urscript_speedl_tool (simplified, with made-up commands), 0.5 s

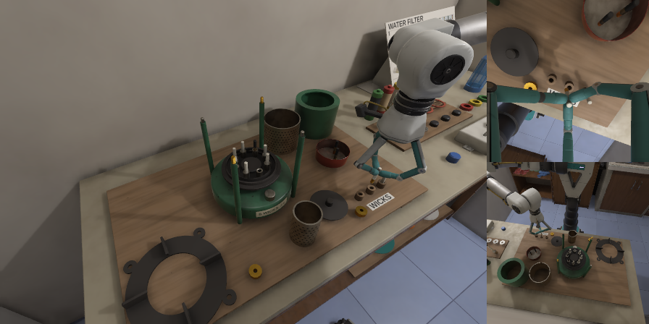R 305 456 402, 0 100 0, 93 0 38, 3, tips 0 -7 166, 8 4 167, -7 4 167. Camera 1322, -3 69 72, 100 5 0

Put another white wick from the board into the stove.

speedl(in_tool([0.050, -0.131, -0.168, 0.00, 0.00, -0.12]), a=5)
rq_move(255)
set_thumb([0.000, -0.002, 0.001])
set_index([0.000, 0.000, 0.000])
set_middle([0.000, 0.000, 0.000])
